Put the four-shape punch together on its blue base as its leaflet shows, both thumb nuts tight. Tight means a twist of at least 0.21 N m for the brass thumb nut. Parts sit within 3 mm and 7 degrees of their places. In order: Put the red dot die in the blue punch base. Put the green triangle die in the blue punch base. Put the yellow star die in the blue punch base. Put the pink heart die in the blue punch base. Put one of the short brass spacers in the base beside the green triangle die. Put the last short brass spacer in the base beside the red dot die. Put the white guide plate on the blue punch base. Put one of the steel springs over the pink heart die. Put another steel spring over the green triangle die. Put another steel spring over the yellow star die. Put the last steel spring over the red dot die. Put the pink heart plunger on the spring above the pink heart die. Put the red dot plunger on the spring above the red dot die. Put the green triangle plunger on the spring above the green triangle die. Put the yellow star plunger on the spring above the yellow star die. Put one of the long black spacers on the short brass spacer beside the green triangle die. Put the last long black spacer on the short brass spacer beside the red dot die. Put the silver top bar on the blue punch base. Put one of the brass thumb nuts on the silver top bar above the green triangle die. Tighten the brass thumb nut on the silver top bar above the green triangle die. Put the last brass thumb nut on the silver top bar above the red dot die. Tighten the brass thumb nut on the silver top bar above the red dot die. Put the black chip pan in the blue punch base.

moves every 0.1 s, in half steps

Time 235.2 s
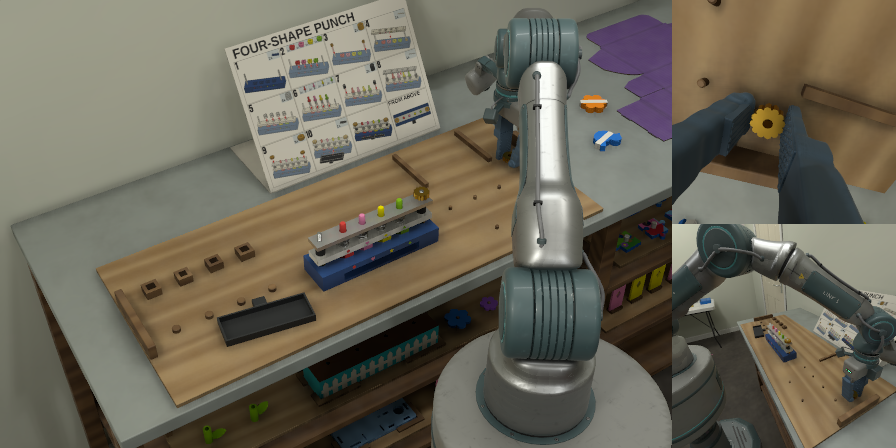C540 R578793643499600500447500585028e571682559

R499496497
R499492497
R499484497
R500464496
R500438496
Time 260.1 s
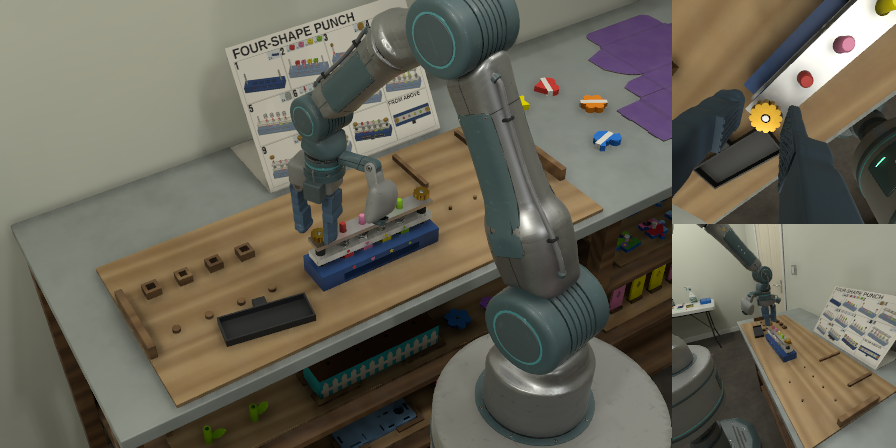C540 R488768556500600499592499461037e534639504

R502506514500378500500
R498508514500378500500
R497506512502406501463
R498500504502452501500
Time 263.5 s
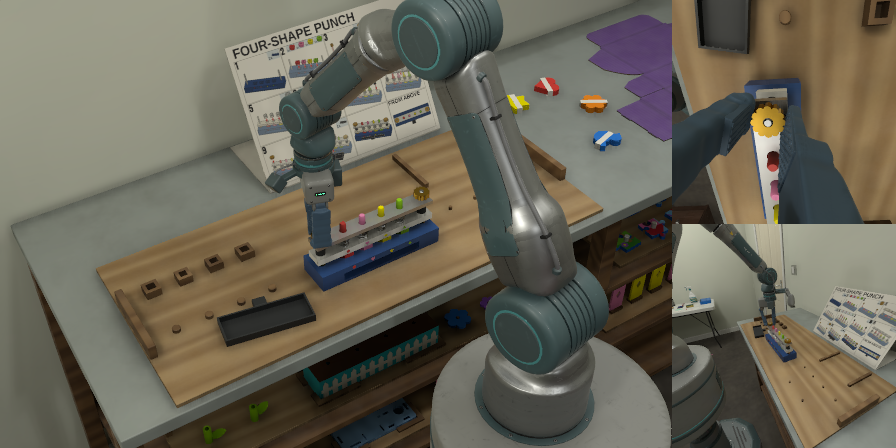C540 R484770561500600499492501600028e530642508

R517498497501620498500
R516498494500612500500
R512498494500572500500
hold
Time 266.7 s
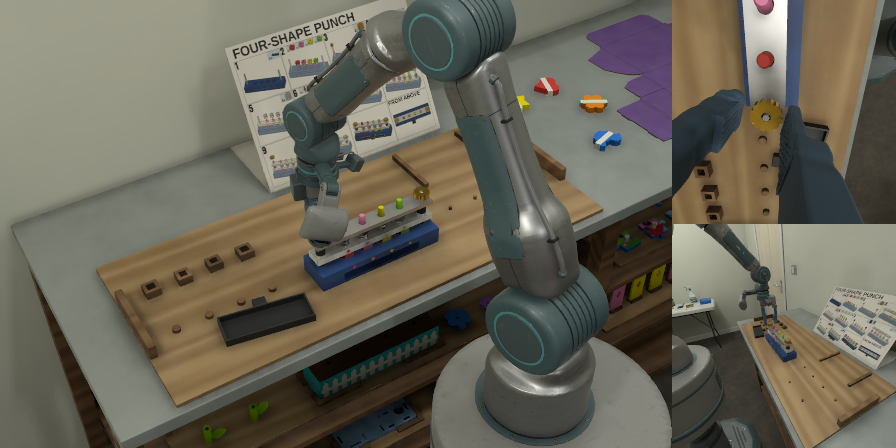C540 R486768553500600499536499407037e533639503

R515508510501384498500
R511508510501392498463
R506504505500430500500
hold
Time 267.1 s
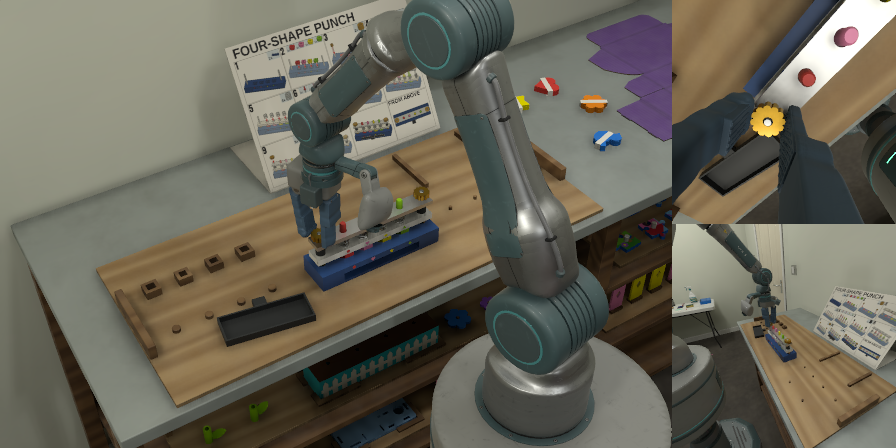C540 R487770555500600499583499444028e532640504

R503496499500496500500
hold
hold
R498496495502544501500
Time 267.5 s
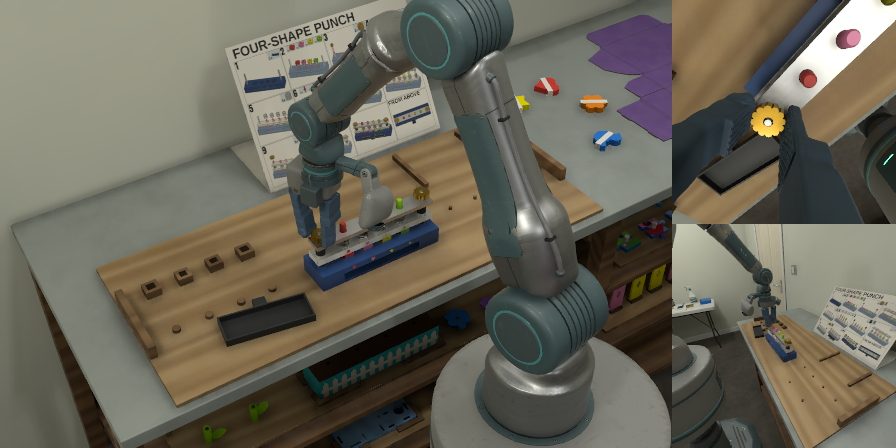C540 R487770555501600499583499444028e532640505

R495496491502588501500
R491496491502608501500
R490496493499608502500
R489496495499606502500
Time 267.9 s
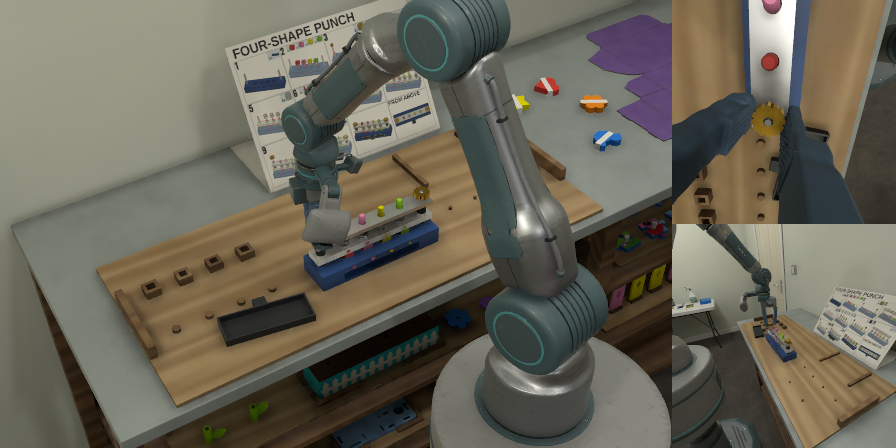C540 R485770554501600500529499404028e531640504

R490496498501606503500
R489496499501606503500
R490496502502606501500
R491496505500606500500
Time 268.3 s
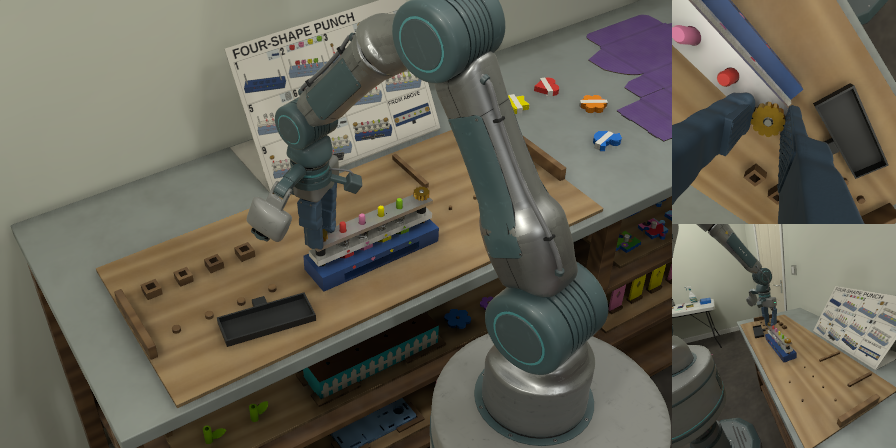C540 R482770554501600499446500416028e530640504

R492496507502608501500
R496496509502608501500
R498496510502606501500
R499496511502606501500
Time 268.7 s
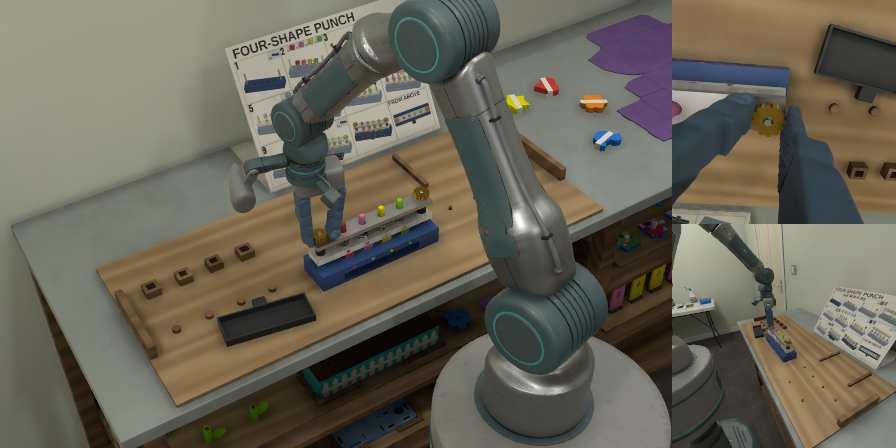C540 R481770557501600499402501478028e529641506

R502496510502606501500
R506496512502606501500
R506496510502602501500
R506496505500576500500
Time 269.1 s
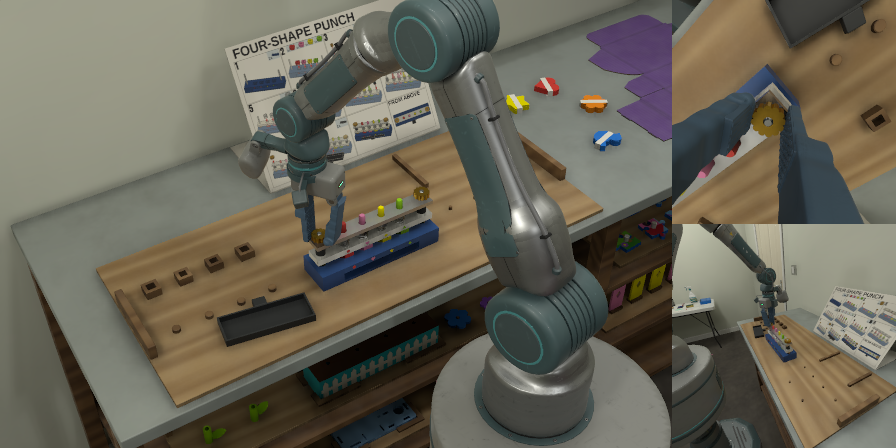C540 R481770559500600499413501550028e529642507

R505496503501548498500
R506496501501534498500
R506496501500532500500
R506496501500532500500
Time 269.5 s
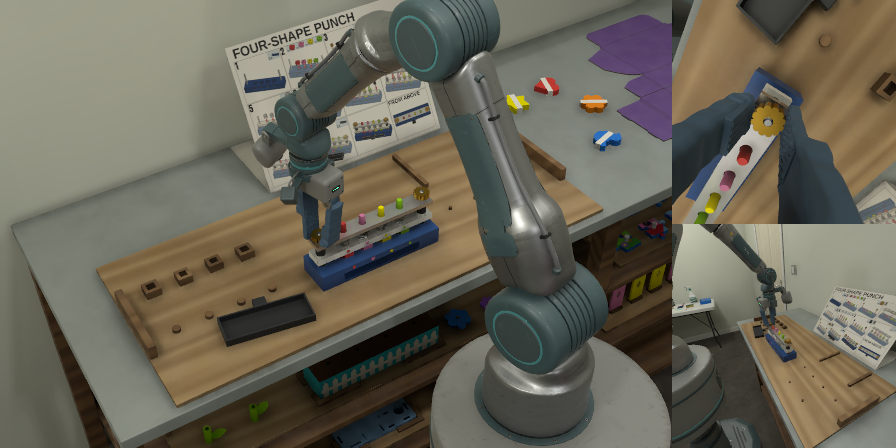C540 R482770560500600499429501571028e529642507

R506496501500530500500
R506496501500530500500
R506496501501530498500
R506496501501532498500
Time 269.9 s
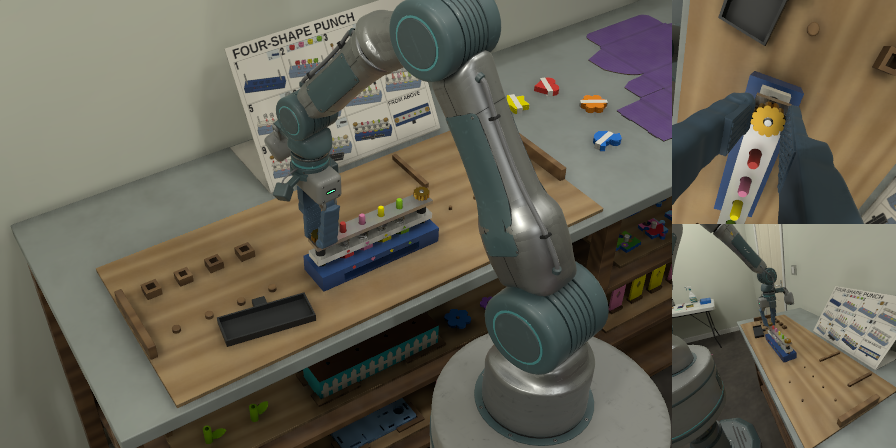C540 R482770560501600500447501585028e529642508

R506496501500532500500
R507496499500532500500
R507496499500530500500
R505496498500522500500
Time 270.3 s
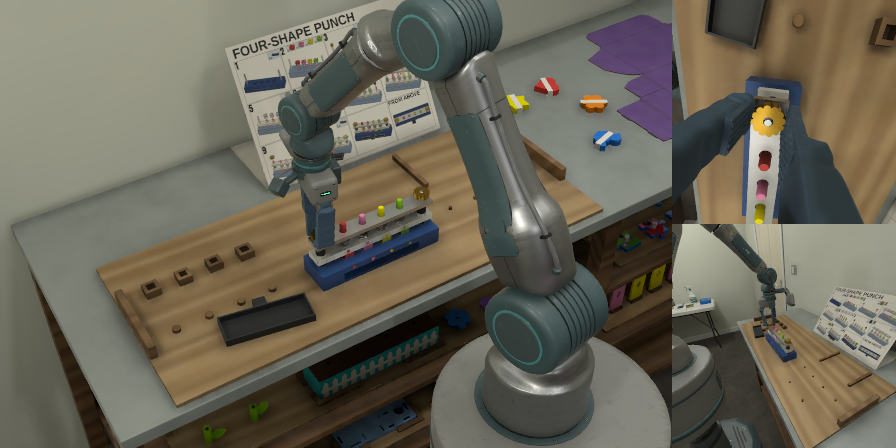C540 R483770561500600500466500594028e530642508

R503498499500500500500
hold
R501498498
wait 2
R501498498500500500500
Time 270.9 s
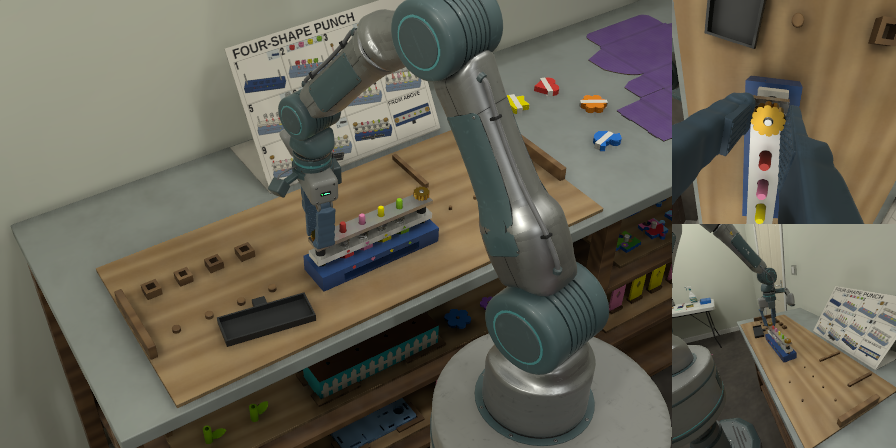C540 R483770561500600500464500593028e530642508

R503498499500506500500
R503498499498514499500
hold
hold
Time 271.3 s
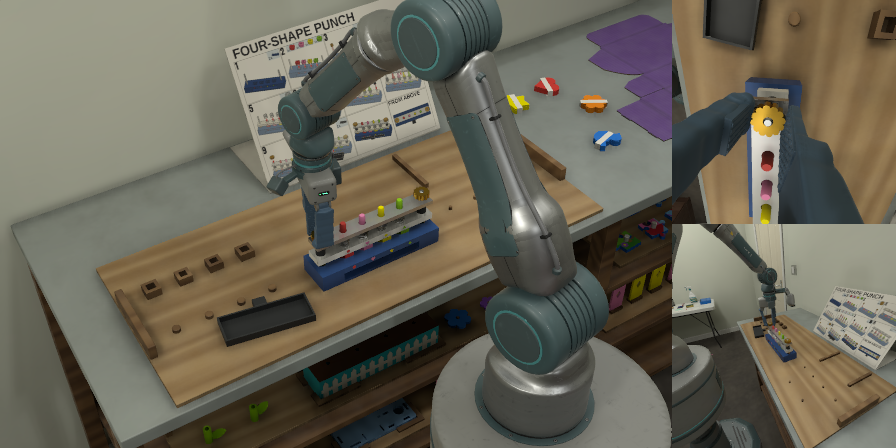C540 R483770561501600499470501595028e529642508

hold
R503498499500502500510
hold
hold
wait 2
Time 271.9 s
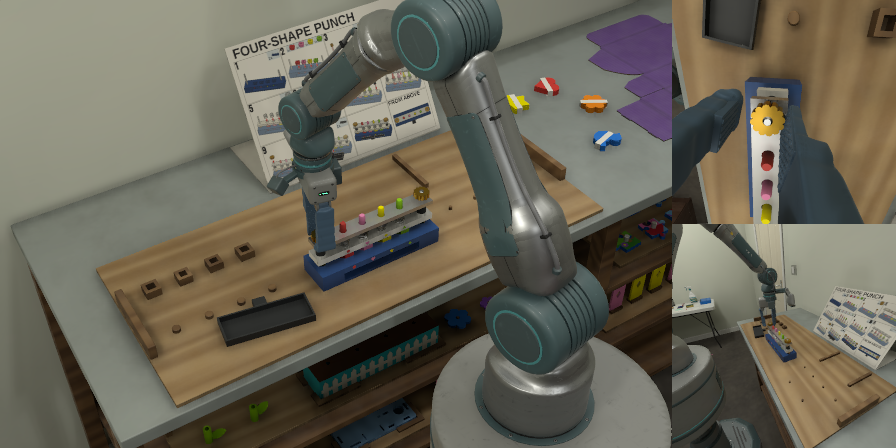C540 R483770561501600499470501595038e530642508

hold
R501496498
hold
R499482497
R496458494
R478448472502500501534
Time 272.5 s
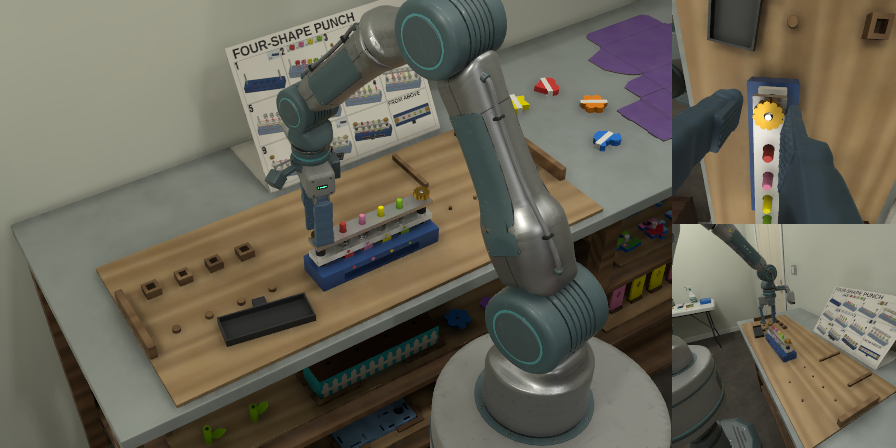C540 R483767561501600499470501595038e531641506

R449458436502498501500
R429492413502494501500
R426532409502492501500
R444572431501492503500
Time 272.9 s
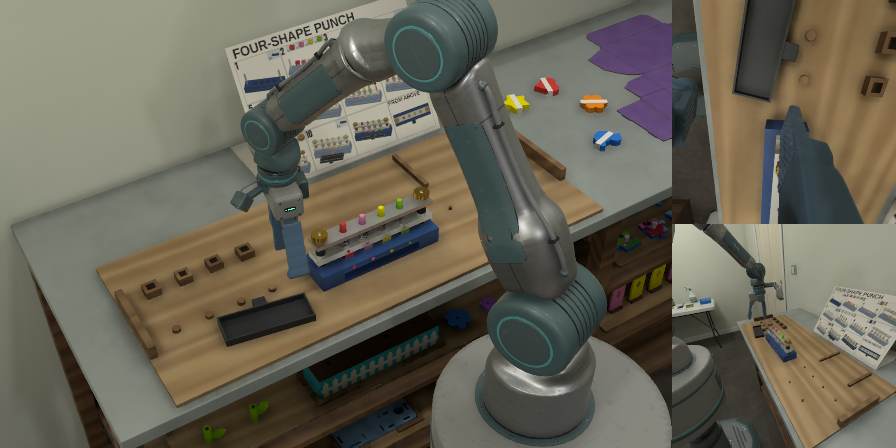C540 R468767543500600502467499594072e527640499

R472600462499494502500
R493600488499496502500
R501580498
R504548500
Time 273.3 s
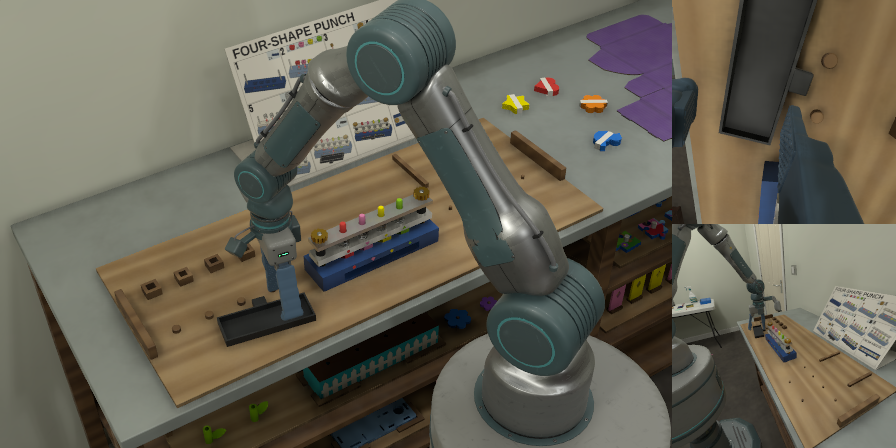C540 R466785541500600501464499593072e516647504

hold
hold
hold
hold
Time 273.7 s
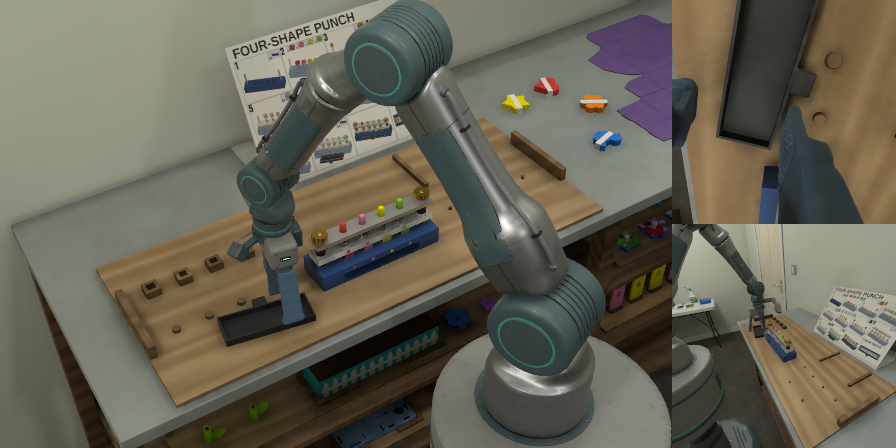C540 R466786541499600501464498593072e515648505

R503516499
R503532499
R503532499
R504520497500500500460
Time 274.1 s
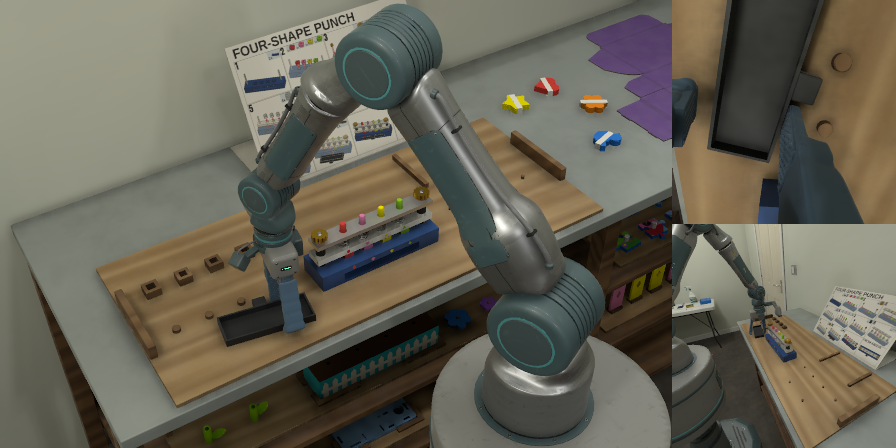C540 R466792541500600501464499593072e512650507

R504506497500500500460
R504500497500500500460
R503498499500500500460
R503498499500500500490
R502494501500500500490
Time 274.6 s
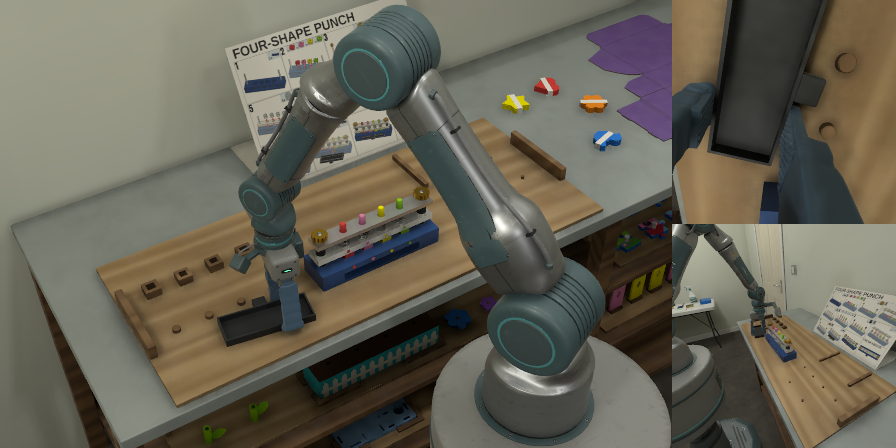C540 R466793540500600501464499593059e511651507

R503488499500500500490
R504468497
R509450495502494501500
R518446491502462501500
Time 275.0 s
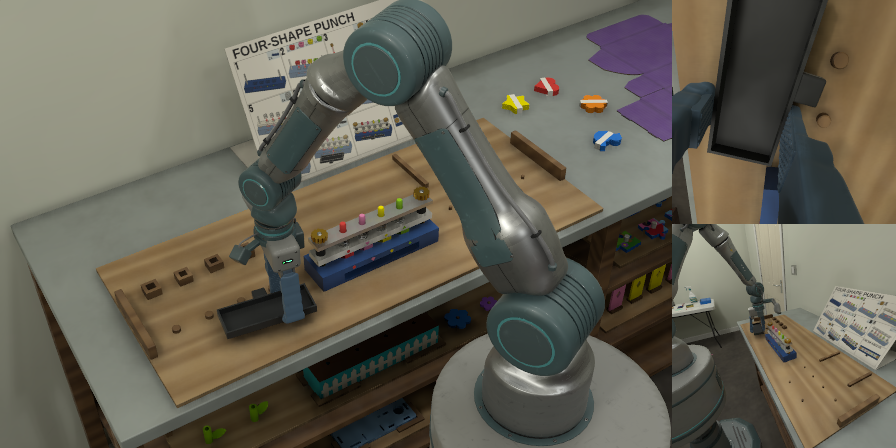C540 R467787540500600502463498593059e515648505

R525458485500426500500
R527470484498408499500
R528478482500404500500
R528482482500402500500
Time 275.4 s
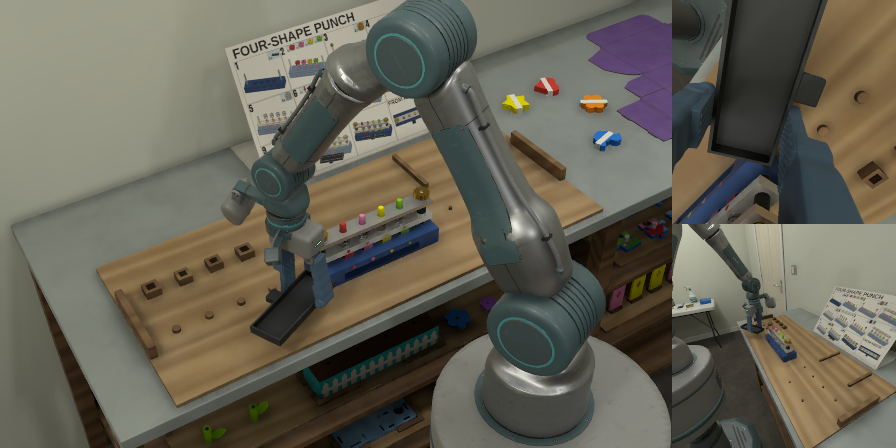C540 R472781537499600501416498555059e521642500

R528484482500402500500
R528488482499402497500
R526488483500400500500
R526490483500400500500
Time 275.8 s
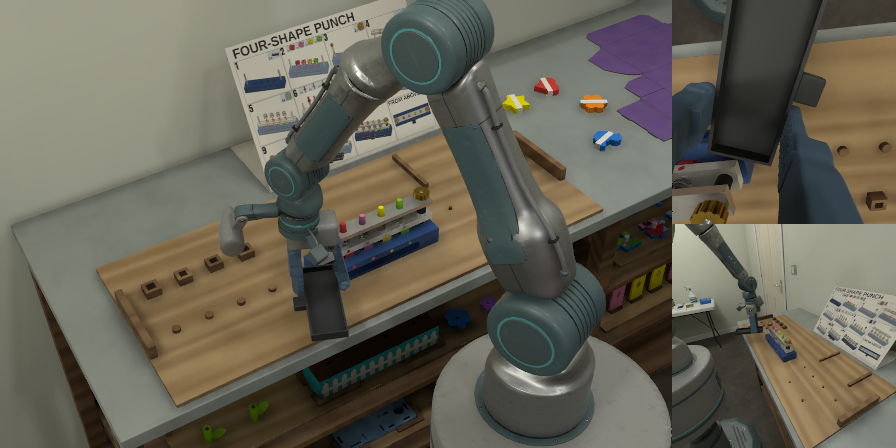C540 R478778533498600500403498476059e526640498

R527490484500402500500
R528492482499402497500
R526492483499402497500
R527496484498400499500
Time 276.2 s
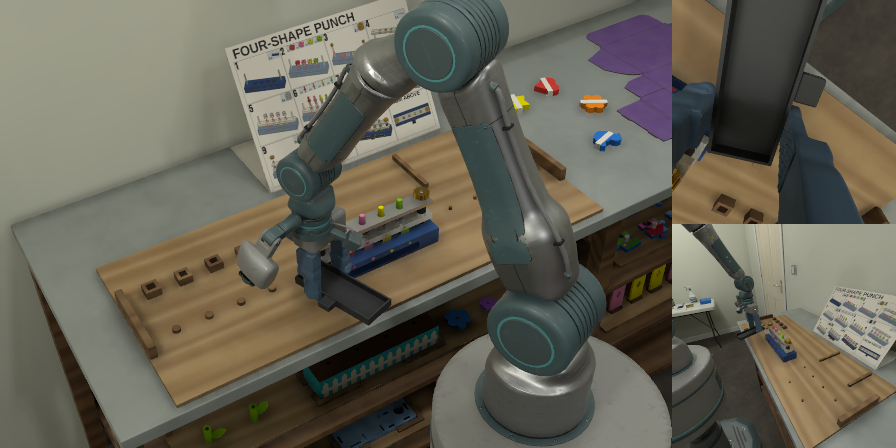C540 R483777530499600499443498418059e530637495

R528502482500400500500
R525512485500402500500
R521522488501402498500
R516532490501402498500
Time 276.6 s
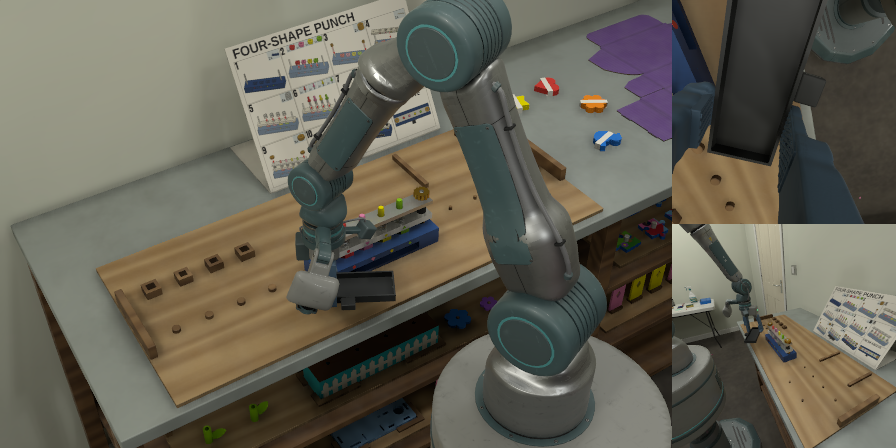C540 R488780527501600498511498401059e530637495

R512538493501406498500
R507546495501434498500
R505548498500466500500
R503538499
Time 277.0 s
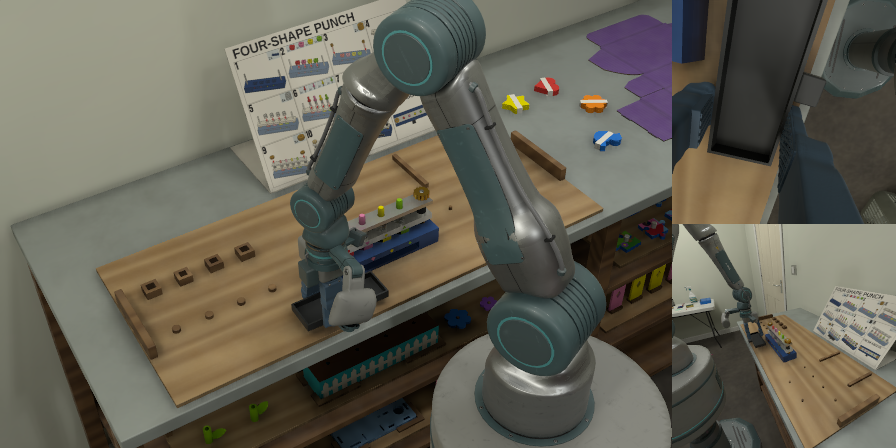C540 R489790526502600498550497414059e524641500

R503524499
hold
hold
R502498501
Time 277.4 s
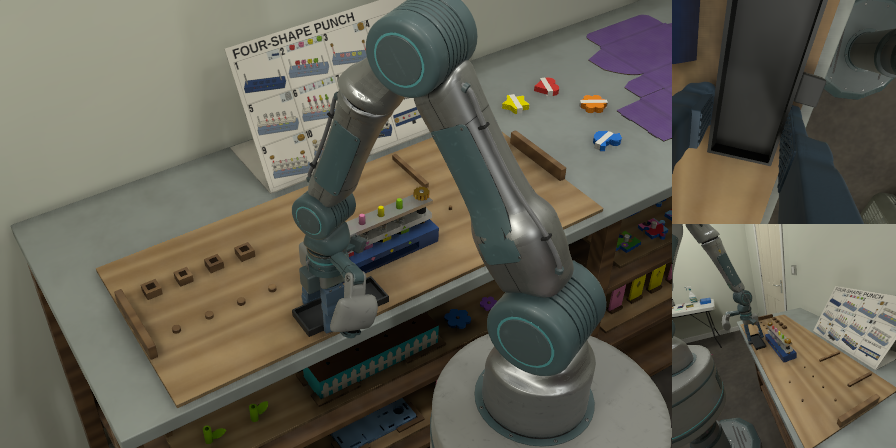C540 R489792526501600498550498413059e521643501

R502498501500498500500
hold
hold
R501498498502500501510
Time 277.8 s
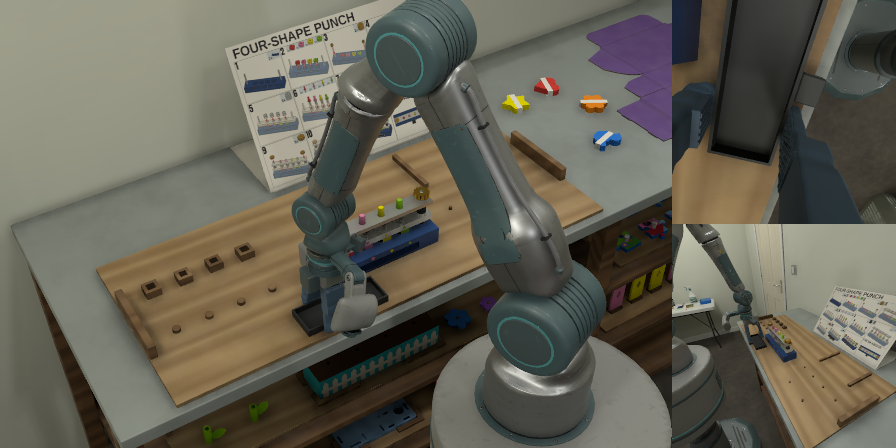C540 R489793526501600498551498414059e521643502

R501498498502500501509
hold
hold
hold
R503496499
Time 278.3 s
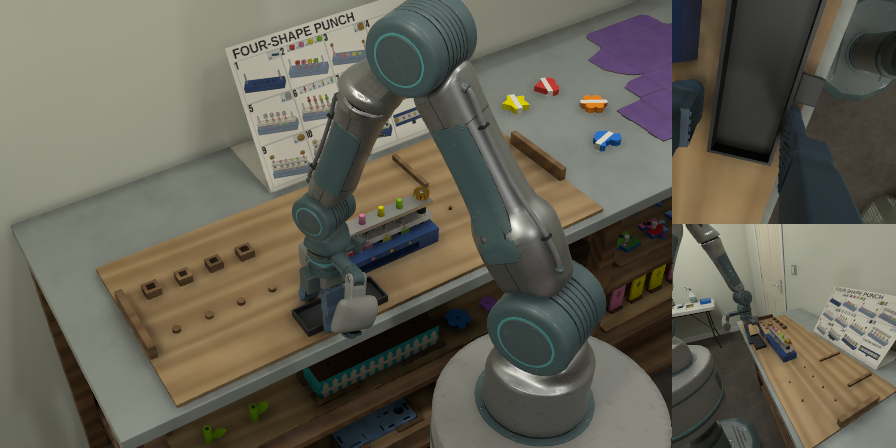C540 R489793526501600499551498414068e521643501

R504492497
R504474497
R504456497500504500500
R505450498500522500500
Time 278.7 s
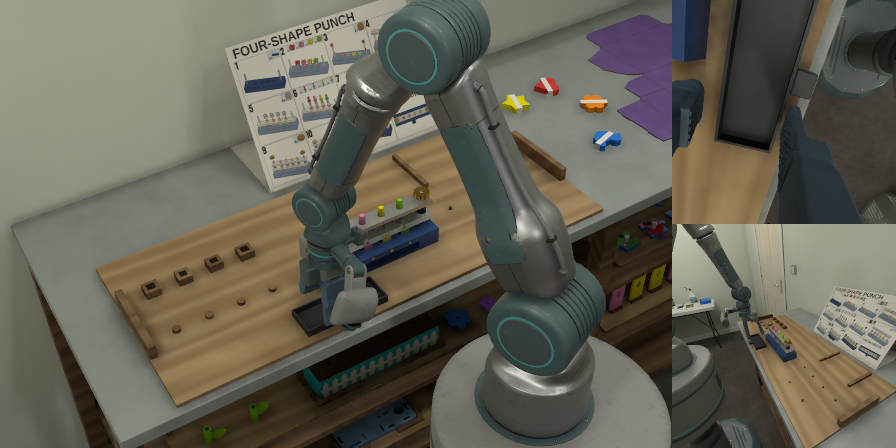C540 R489787526501600499548499413068e525640498

R507456499498546499468
R512470497497572501500
R515484496497588501500
R519496493497596501500
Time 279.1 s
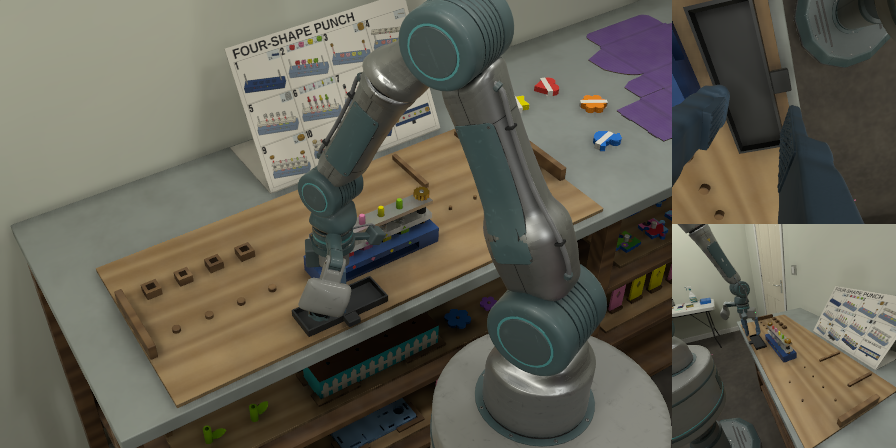C540 R491782525500600498505498400049e531637495

R518504495497598501500
R518510495497600501500
R518514495497598501500
R516516494499588502500
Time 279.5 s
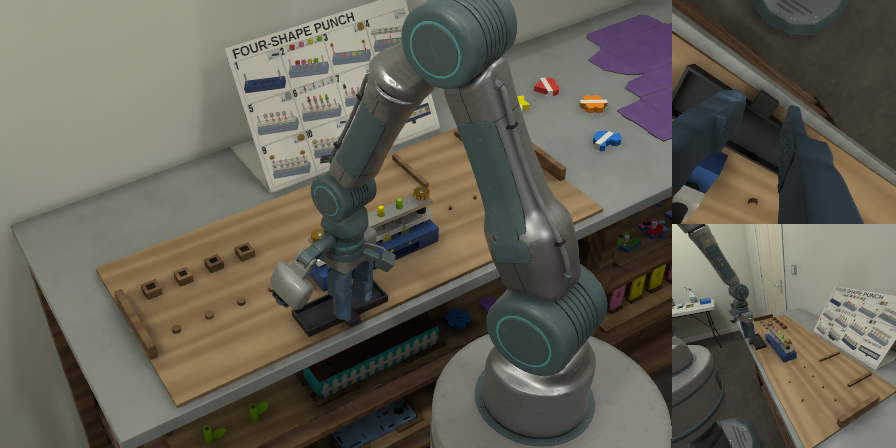C540 R495784524498600497431496427036e532637496

R513518495499576502500
R508512497500546500500
hold
hold
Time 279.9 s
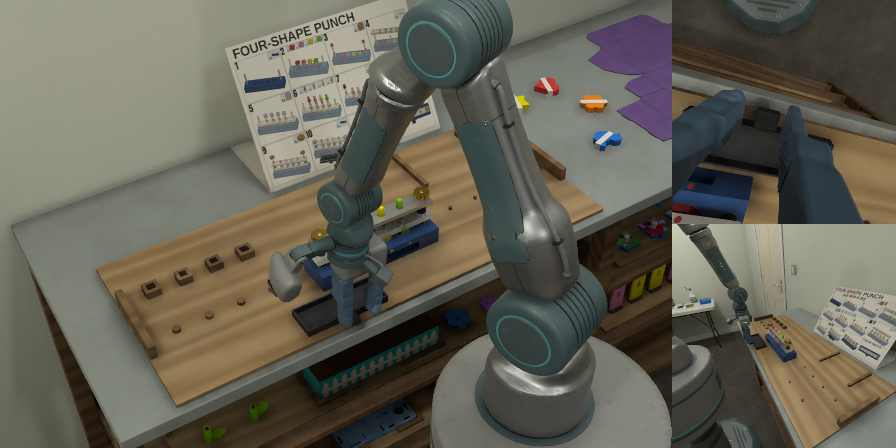C540 R496787524497600497414496449036e531638497

hold
R503516499500500500500
R503532499
R503532499
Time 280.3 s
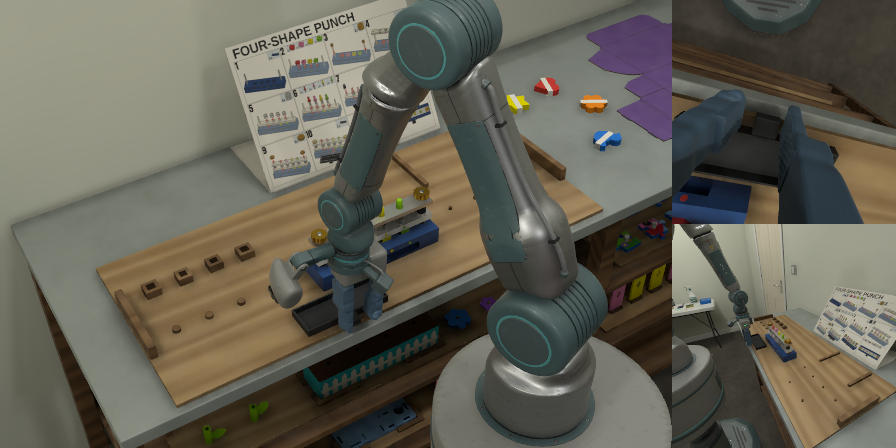C540 R496791524497600497414496449036e528639500

R503518499500500500464
R505506498
R503502499
hold
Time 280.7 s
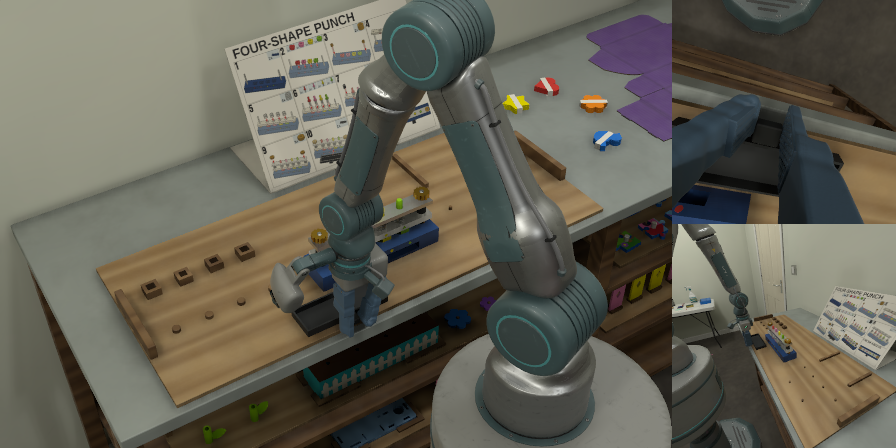C540 R496793524497600497414496449023e526641501

hold
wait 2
R500496500
R504492502
R519484511502500501500
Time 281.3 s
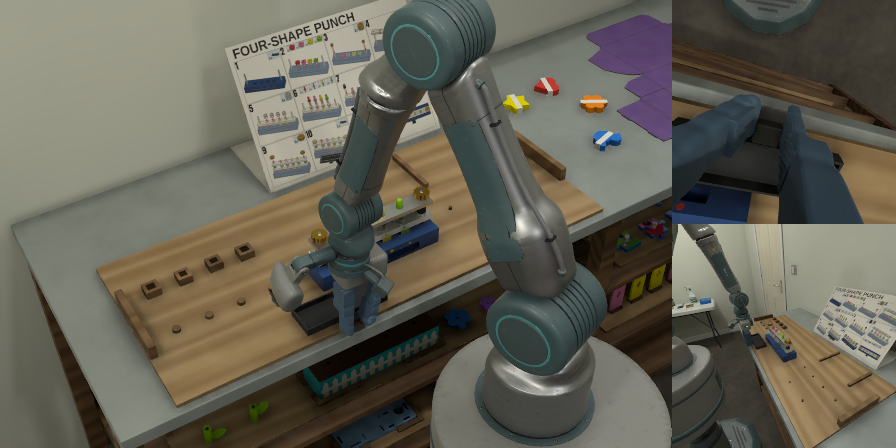C540 R496792524497600497414496449023e527640501

R542478524502498501500
R572482545502496501500
R592490562502494501500
R592496564504494502500
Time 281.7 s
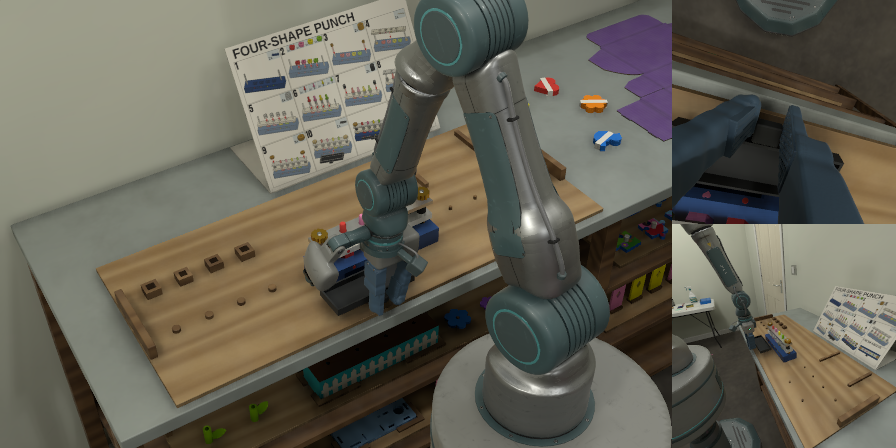C540 R509789532495600498415495447023e536638504

R581500554504494500500
R559506535
R536510522
R515508510
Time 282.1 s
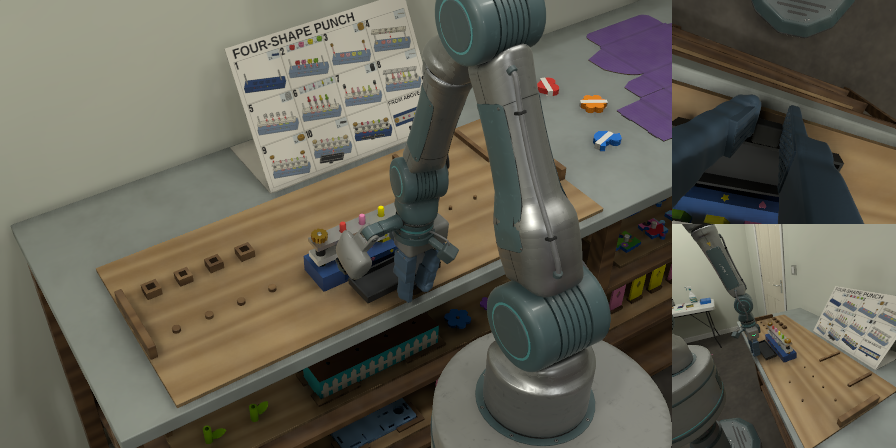C540 R522791541495600499417495445023e542639509

R505502503
hold
R502498496
hold
hold
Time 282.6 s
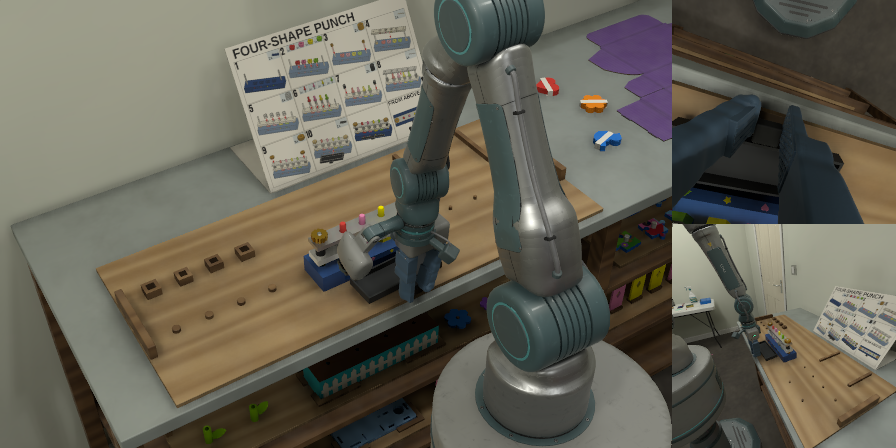C540 R522791541495600499417496445023e542639510

hold
R499498497
hold
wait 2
R497498501
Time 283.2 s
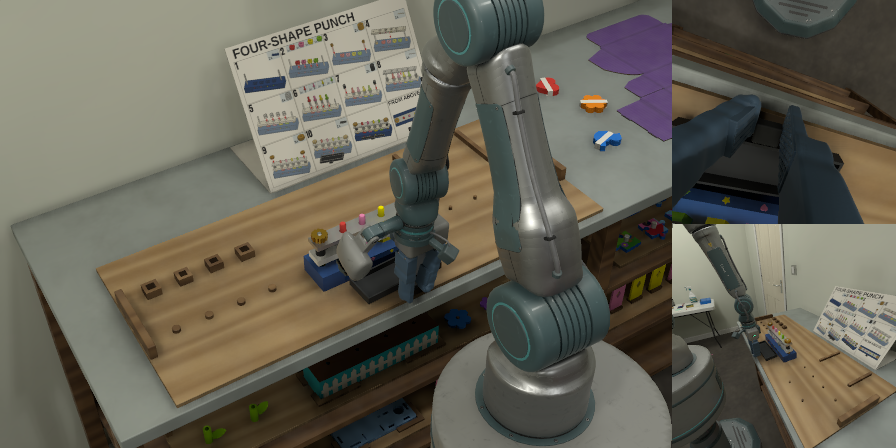C540 R522791541495600499417496445023e542639510

R494498504
R492498507500498500500
R495498506
R496500503
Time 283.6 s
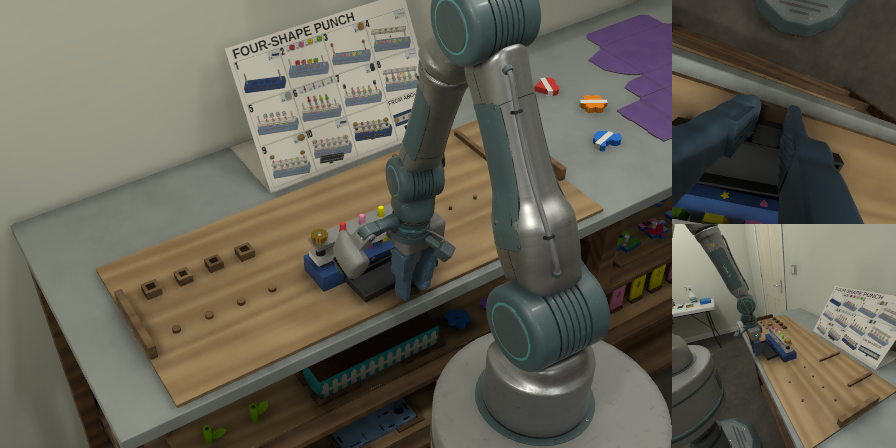C540 R520791543495600499417496444023e541639510

R499500502
R500502500
R502500501
R503498504
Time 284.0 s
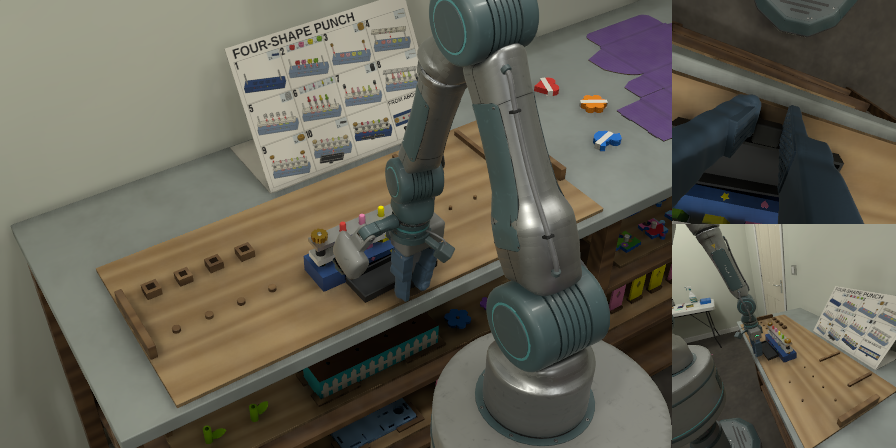C540 R520792543495600499417496444023e541640511

R503496508497500496500
R500494509
R496494509498502499500
R494496508498504499500
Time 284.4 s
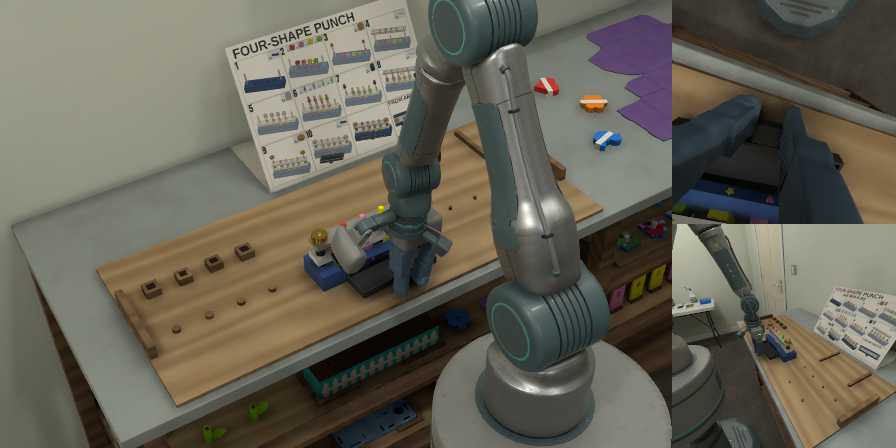C540 R520791545497600497417496444023e541640512

R493498505500504500500
R496498503
hold
hold
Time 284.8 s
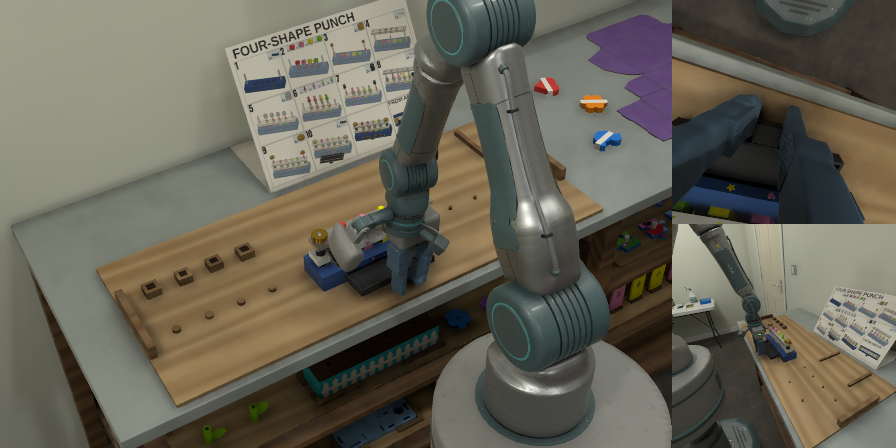C540 R519791546497600497416496445023e540641512

R494498504500504500500
R486496511500506500500
R482496518
R483498521500504500500
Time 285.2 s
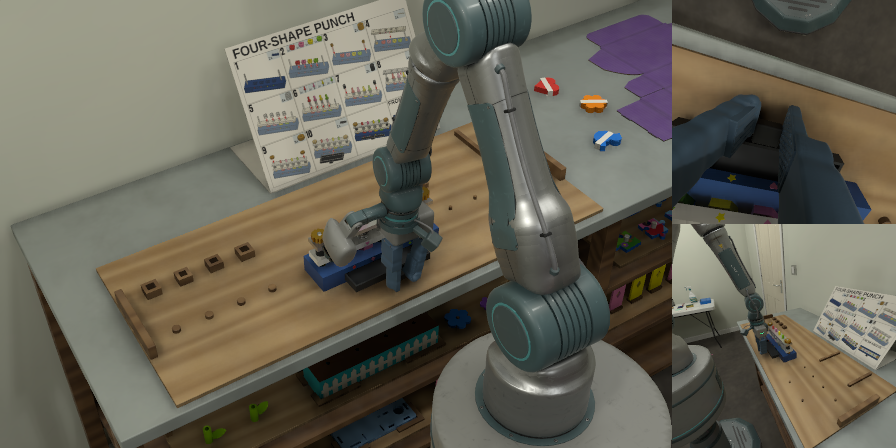C540 R517791548497600497415496448023e539641513

R483498525
R483498525
R484498524
R487498518
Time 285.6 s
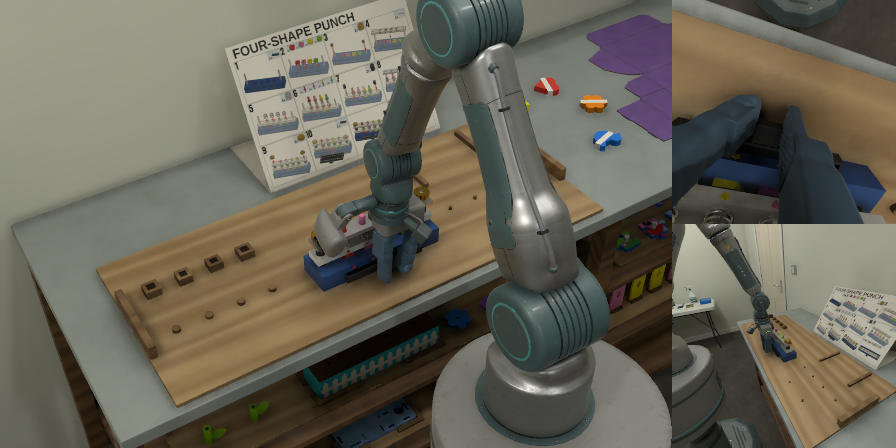C540 R513791554497600497414496449023e537643516

R492498512
R494498508
hold
R500498500
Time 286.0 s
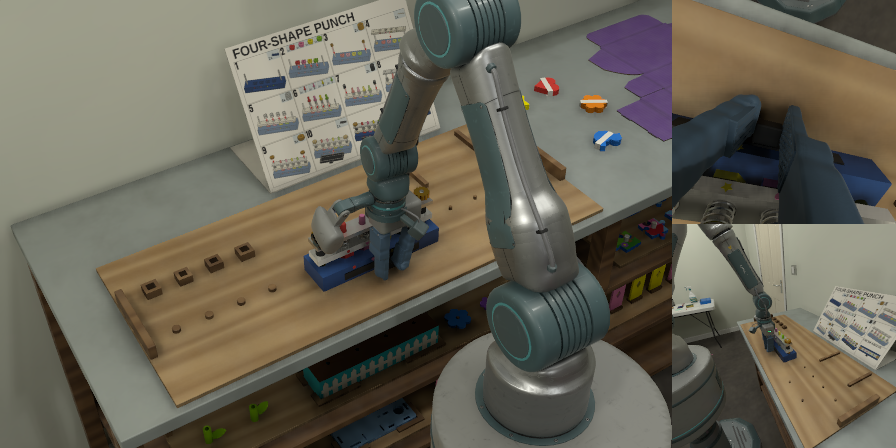C540 R512791556497600497414496449023e537644517

R500498500502500501500
hold
hold
R502498496500500500510
R502498496500500500509
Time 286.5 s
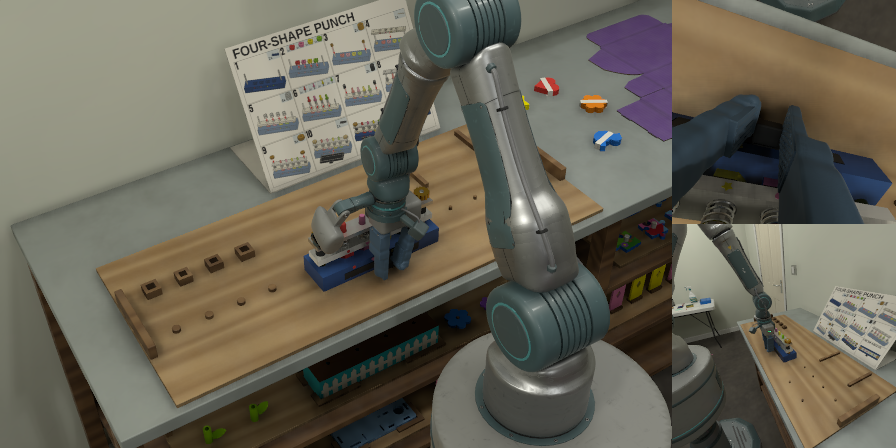C540 R512791556496600497414496449023e537644517

hold
hold
hold
R499496497
R499490497
